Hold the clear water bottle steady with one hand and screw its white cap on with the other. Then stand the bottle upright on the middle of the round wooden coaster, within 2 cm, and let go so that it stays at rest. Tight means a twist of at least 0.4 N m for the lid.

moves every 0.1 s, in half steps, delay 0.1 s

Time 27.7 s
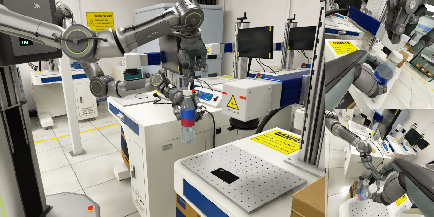C517 R521542467500600500520500598047t518523648i528588649m507588649r488548579l475546571e439505439 L522576467495550414400500506046t517478648i528415649m507413649r488449567l474450561e421560552

R495538503500480498500t500505500i500495500m500495500
R496532501500480500500t500505500i500495500m500495500
R494520501500484500500t500505500i500495500m500495500
Rt500505499i500495500m500495500
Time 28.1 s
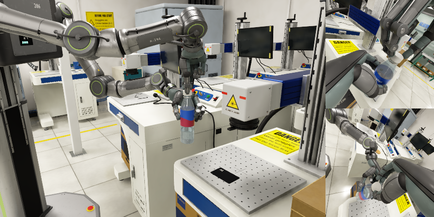C517 R521548467500600500511500599036t518529648i528582649m507583649r488548579l475546571e440502440 L521576467495551414400499506046t517478648i528415649m507413649r488449567l474450561e421560552

Rt500506499i500495500m500495500
Rt499500500i500495500m500495500
Rt500504499i499497499m500498499
Rt501518495i499493497m500494497r500500497l500501498 Lt505468492m500516494
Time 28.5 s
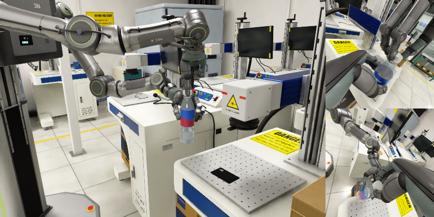C517 R521550467500600500505500600027t518532648i529577650m507577649r488548579l475546571e441499441 L521576467495551414400499506046t517478648i528415649m507413649r488449567l474450561e421560552

Rt503530490i498489496m499490495r500500496l501500497
R493498503500504500500t503532488i498486495m499487494l501501497
R493498503500516500500t503531489i498485495m499486494r500500496l501501497
R493498503500530500500i498484495l501501497
